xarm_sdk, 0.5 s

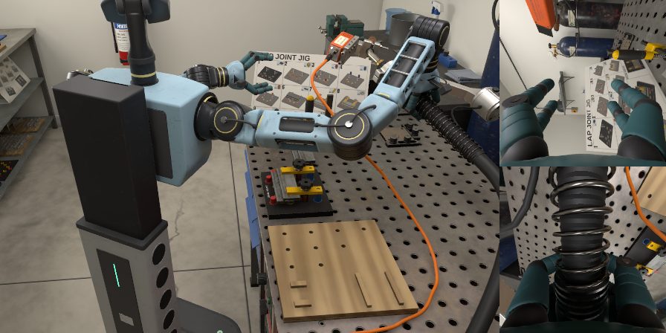R 363 -627 280, 19 -1 -98, -73 66 -15, 0, tips 18 -8 125, 19 6 126, -19 4 124, -19 -7 125. L 461 -162 293, 71 -70 -2, -4 -1 -100, 79, tips 19 48 131, 19 -48 131, -19 -47 131, -19 47 131. Base. Camera -774 -692 777, 77 37 -53, 43 -90 -1
right.set_servo_cartesian([363.0, -627.2, 280.2, -171.4, 6.5, -131.1])
right.set_gripper_position(0)
right.move_thumb(18.2, -7.8, 125.4)
right.move_index(18.6, 5.5, 125.9)
right.move_middle(-18.6, 4.1, 124.4)
right.move_ring(-18.6, -6.5, 124.8)
left.set_servo_cartesian([460.7, -162.1, 292.6, -91.4, -1.9, -134.3])
left.set_gripper_position(601)
left.move_thumb(18.7, 47.5, 130.9)
left.move_index(18.6, -47.7, 130.9)
left.move_middle(-18.6, -47.2, 131.3)
left.move_ring(-18.6, 47.4, 130.9)
base.move(0.0, 0.0, 0.0)

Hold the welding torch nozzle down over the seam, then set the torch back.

right.set_servo_cartesian([358.8, -646.2, 294.1, -171.0, 4.7, -131.6])
right.move_thumb(18.5, 1.9, 120.4)
right.move_index(18.6, -16.7, 110.7)
right.move_middle(-18.6, -14.4, 111.7)
right.move_ring(-18.6, 11.7, 113.3)
left.set_servo_cartesian([459.6, -158.8, 293.7, -91.2, -2.0, -134.3])
left.set_gripper_position(602)
left.move_thumb(18.7, 47.5, 130.4)
left.move_index(18.6, -47.5, 131.6)
left.move_ring(-18.6, 48.2, 130.8)
base.move(0.1, -0.2, 0.0)
